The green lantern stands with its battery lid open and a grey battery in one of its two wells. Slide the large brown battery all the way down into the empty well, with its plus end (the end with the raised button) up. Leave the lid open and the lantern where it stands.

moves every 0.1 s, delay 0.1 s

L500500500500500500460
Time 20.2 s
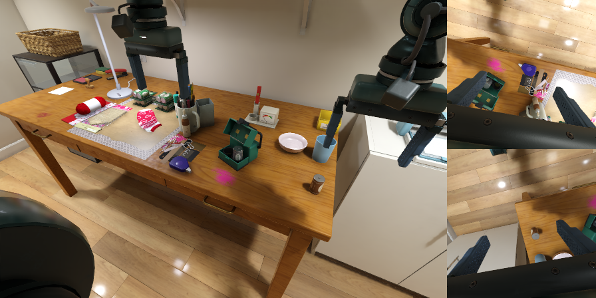C538 R562558323501600500410500544110e605514261 L464547364500600500410500543110e413494310

R500495500 L497504499502501499460
R500487500 L493510497505502498460
R499482500 L488518494508503496465
R500483500 L483527491512504494500
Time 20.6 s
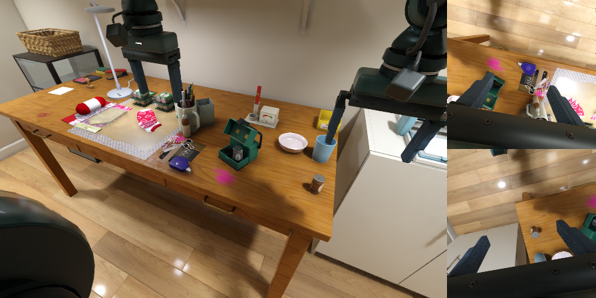C538 R562554323501600500410500544110e604513261 L462550363502600505411500545083e410495308

R500489500 L482532489515506492500
L484533487515507491500
L489528489513506492500
L493522491510505493500
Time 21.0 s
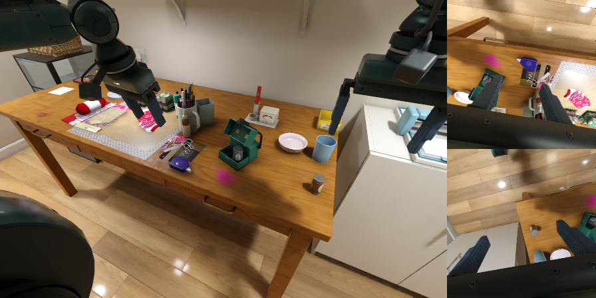C538 R562551323501600500410500544110e603511261 L456564358516596525415500553062e390513300

L496519493509504495500
R500500500 L498519493509505494500e498595496
L501522491511506492500e507598486
L505525490512506491500
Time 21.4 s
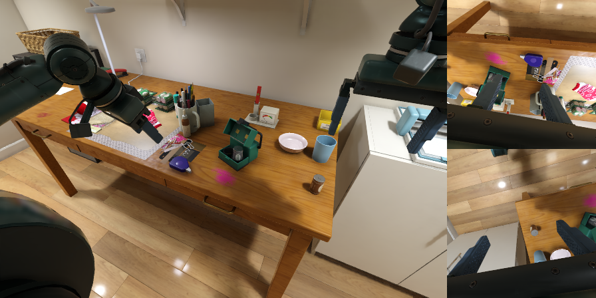C538 R562551322501600500410500544110e603511261 L455572355528589537420500560062e382549297

L516524490513507490500e516568472
L529519492512508490500e516549478
L543512494509507492500e513523497
L552506497506506494500e510503517
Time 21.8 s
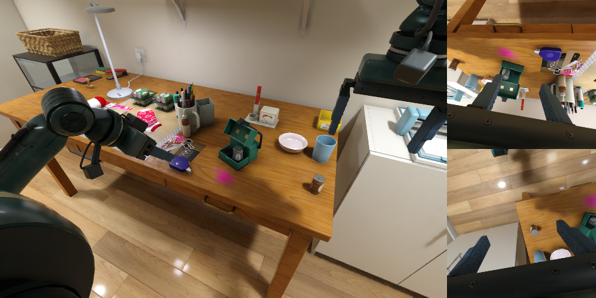C538 R562551322501600500410500544110e603511261 L464582351545575548427500568062e388579286

L555502500504505496500e514496533
L555501502502504497500e525501540
L554500504e539510542
L554501504499502500500e550516539
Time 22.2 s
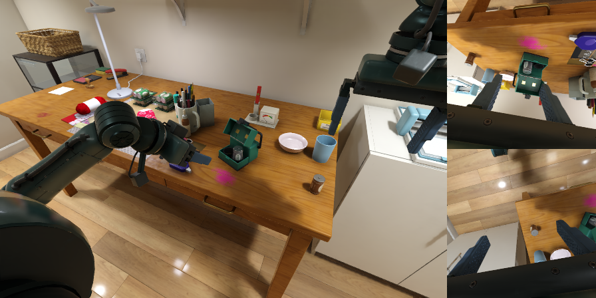C538 R562551322501600500410500544110e603511261 L488583351552570549432499573062e396580298

L554502504e555516534
L554503503499501500500e556514528
L554504503499501501500
L553507503
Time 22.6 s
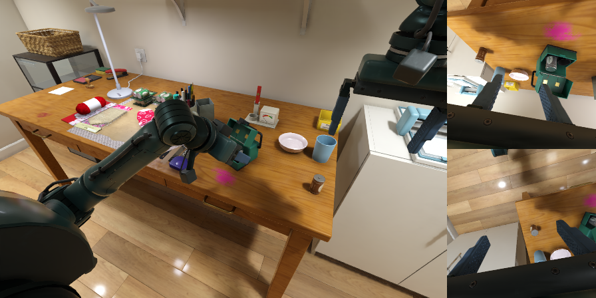C538 R562551322501600500410500544110e603511261 L512583352552571547433500574062e419587313

L553510502499500501500
L552514502
L551517501499500500500
L549521500
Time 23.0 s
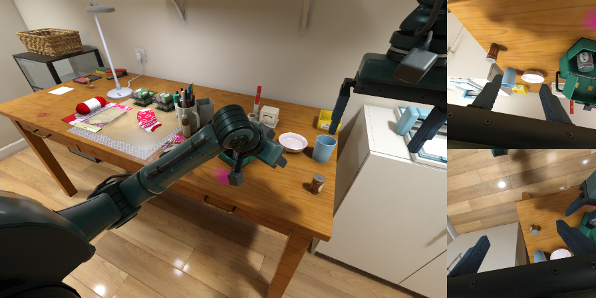C538 R562550322501600500410500544110e603511261 L535588353551572546433499575062e442590319

L548526500
L544529499500500499500
L538530498
L531528498501500498500
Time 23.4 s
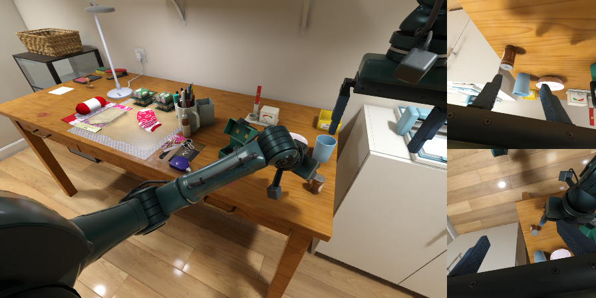C538 R562551322501600500410500544110e603511261 L556599352552572546434499575062e459592317

L521522498
L511514499
L504507500
hold
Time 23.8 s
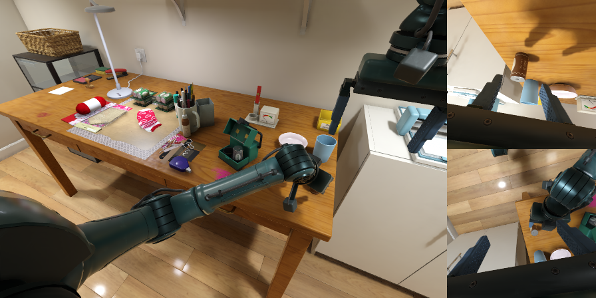C538 R562551322501600500410500544110e603511261 L564607351553571547434499575062e465594313

hold
hold
hold
L505507504
L512515508
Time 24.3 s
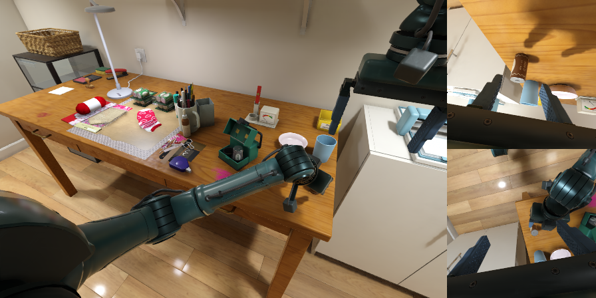C538 R562550322501600500410500544110e603511261 L564607351553571547434500575062e465594313

L517520511
L517521512500500500460
L513517510
L508511507
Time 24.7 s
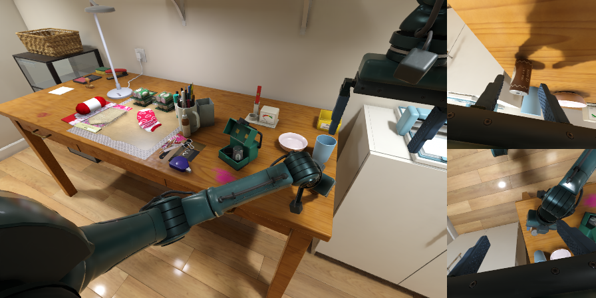C538 R562551322501600500410500544110e603511261 L571616356552571547434500575052e470594312

hold
hold
hold
L493495497
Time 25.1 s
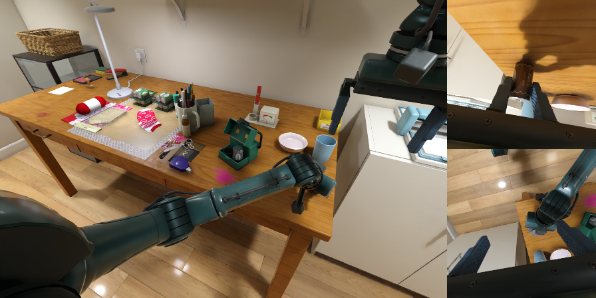C538 R562551322501600500410500544110e603511261 L572618357553571547434500575032e472593311

L485489492
L472483490
L460480491
L453481497e457501507
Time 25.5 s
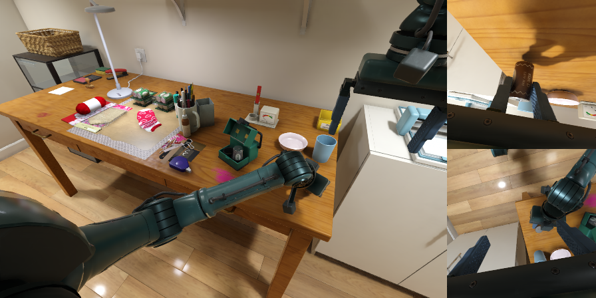C538 R562551322501600500410500544110e603511261 L563612354553571547434500575032e466595312

L450484503
L449487508
L448490512
L449492516
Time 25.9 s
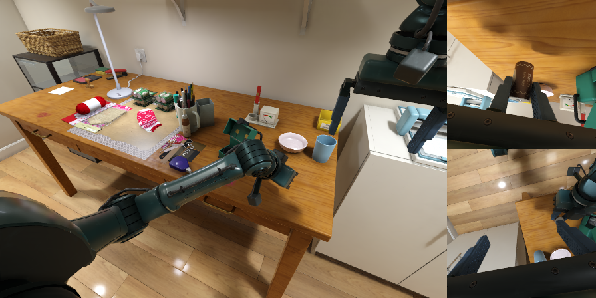C538 R562551322501600500410500544110e603511261 L542606356553571547434500575032e447595314

L451494519
L452495522
L453496525
L455498528
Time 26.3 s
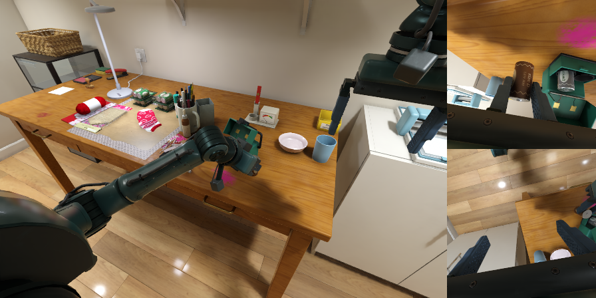C538 R562551322501600500410500544110e603511261 L520603365553571547434500575032e427591314

L457499531
L461501535
L466502539501500500500
L479503541
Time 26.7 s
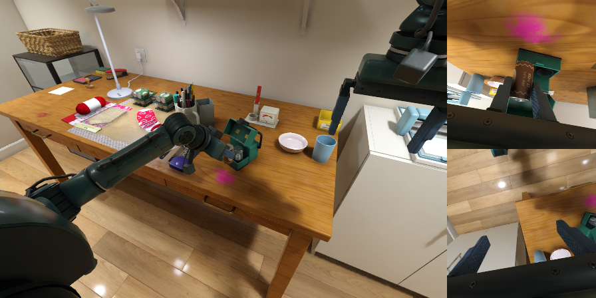C538 R562551322501600500410500544110e603511261 L502604379553571546434500575032e414584312

L491503539
L502503528
L507502517
L506501507
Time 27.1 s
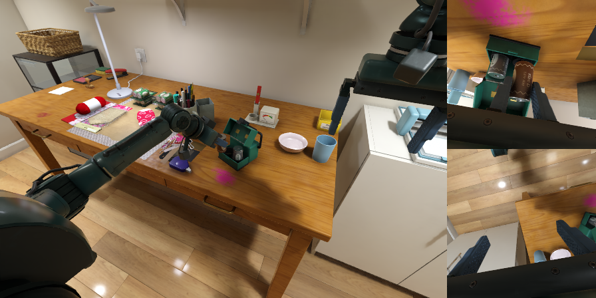C538 R562551322501600500410500544110e603511261 L499605394553571547434500575032e417582316

hold
hold
hold
L505502504
L510504507
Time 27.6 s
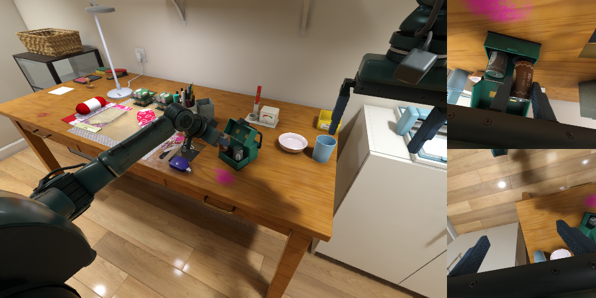C538 R562551322501600500410500544110e603511261 L500605395553571547434500575032e419582317

L512505507
L510505506
L507505504500501500500
L503506502
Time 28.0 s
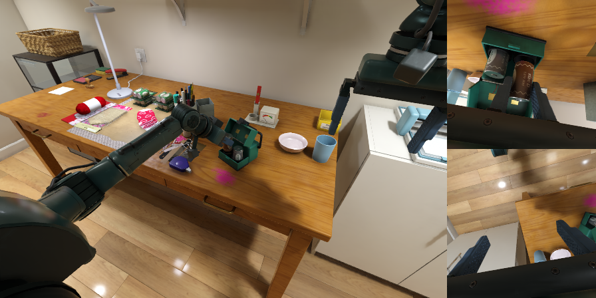C538 R562551322501600500410500544110e603511261 L505607397553571547434500575032e424583319

L501506501
L500508500
L500511500
L500513500
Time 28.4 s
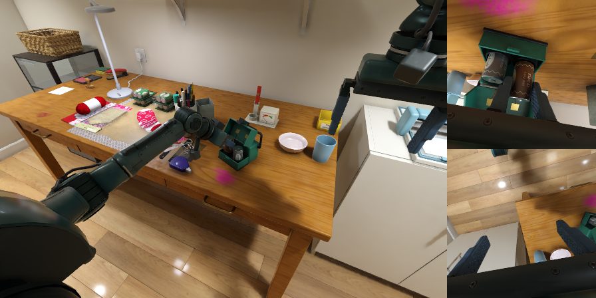C538 R562551322501600500410500544110e603511261 L506610398553571546434500575032e426584319

L500511500
L499508500
hold
hold
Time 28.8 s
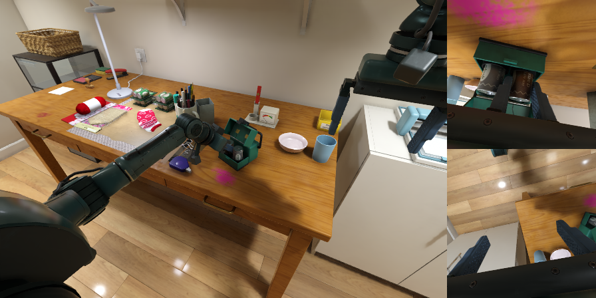C538 R562551322501600500410500544110e603511261 L506615398553571546434500576032e426585318

L500500500
hold
L500500500500500500510
L500500500500500500503
hold
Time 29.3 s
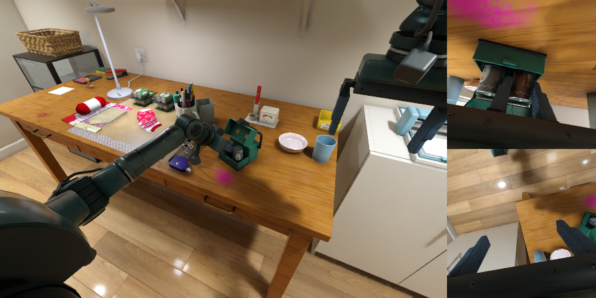C538 R562551322501600500410500544110e603511261 L506615398553571546434500576034e426586318

L496497497
L492492493
L486486487
L482481483500500500540
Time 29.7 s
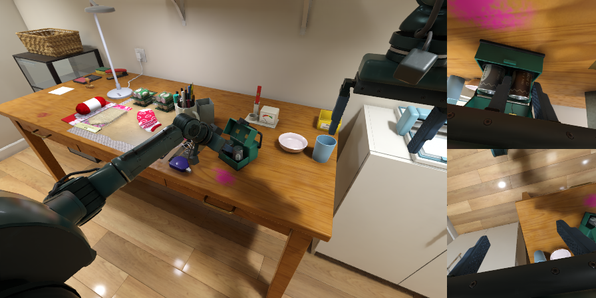C538 R562551322501600500410500544110e603511261 L504614397553571546434500575035e424585317

L480473482500500500540
L481469482500500500540e473483495
L484469485500500500540
L488473489500500500540
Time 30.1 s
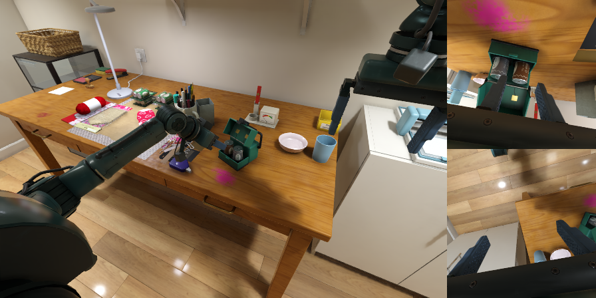C538 R562551322501600500410500544110e603511261 L496603389553571547434499575052e412580314

L492481493500500500540
L495488496500501500540
L498494498
hold
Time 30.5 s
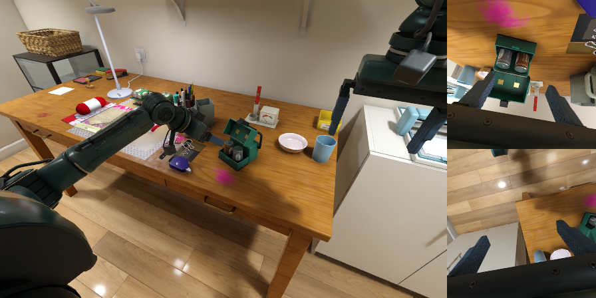C538 R562551322501600500410500544110e603511261 L491594386553571547434499575088e407576313

hold
hold
hold
hold
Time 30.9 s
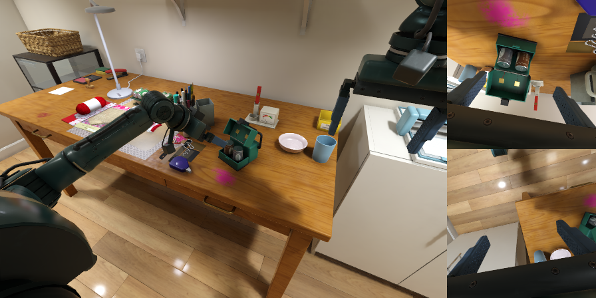C538 R562551322501600500410500544110e603511261 L491593386553571547435499576110e407576313

hold
hold
hold
hold
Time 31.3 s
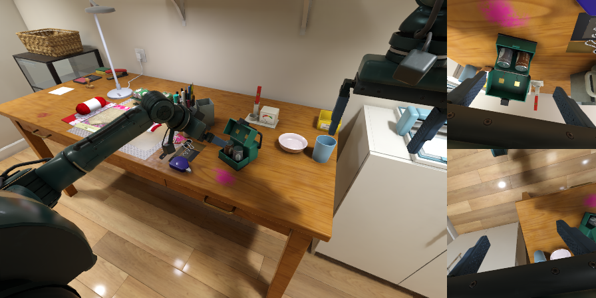C538 R562551322501600500410500544110e603511261 L491593386553571547435499576110e407576313

hold
hold
hold
hold
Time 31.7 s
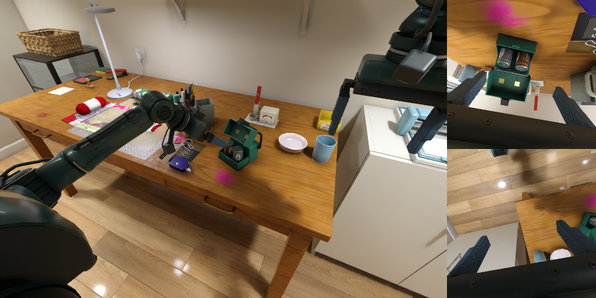C538 R562551322501600500410500544110e603511261 L491593386553571547435499576110e407576313

done
